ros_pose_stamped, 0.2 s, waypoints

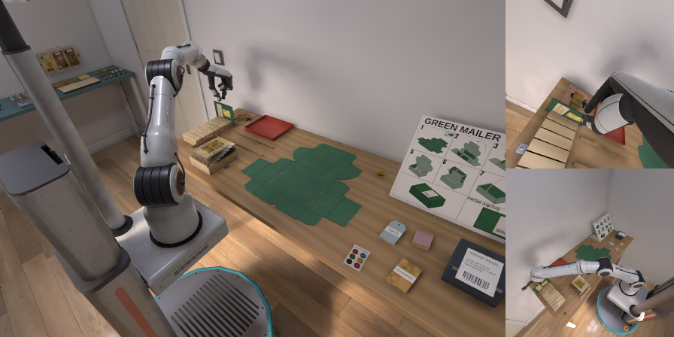R 717 469 178, -1 -1 -100, 99 -10 0, 0, tips 22 53 176, 23 78 177, 9 62 105, -14 57 93, -30 56 84. Base. Camera -175 -634 749, 55 58 -60, 67 -74 -10
pose: {position: {x: 0.7173, y: 0.4690, z: 0.1777}, orientation: {x: 0.743, y: 0.670, z: -0.007, w: 0.003}}
gripper: {position: 0.0000}
thumb: {thumb_x: 0.0219, thumb_y: 0.0527, thumb_z: 0.1757}
index: {index_x: 0.0232, index_y: 0.0784, index_z: 0.1772}
middle: {middle_x: 0.0087, middle_y: 0.0619, middle_z: 0.1047}
ring: {ring_x: -0.0138, ring_y: 0.0570, ring_z: 0.0930}
little: {little_x: -0.0304, little_y: 0.0556, little_z: 0.0841}
base: {forward: 0.0000, left: 0.0000, turn_left: 0.000}

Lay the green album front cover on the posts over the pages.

pose: {position: {x: 0.7317, y: 0.4749, z: 0.1782}, orientation: {x: 0.719, y: 0.695, z: 0.002, w: 0.000}}
gripper: {position: 0.0002}
thumb: {thumb_x: 0.0219, thumb_y: 0.0518, thumb_z: 0.1757}
index: {index_x: 0.0232, index_y: 0.0794, index_z: 0.1772}
middle: {middle_x: 0.0087, middle_y: 0.0619, middle_z: 0.1057}
ring: {ring_x: -0.0138, ring_y: 0.0570, ring_z: 0.0940}
little: {little_x: -0.0294, little_y: 0.0556, little_z: 0.0841}
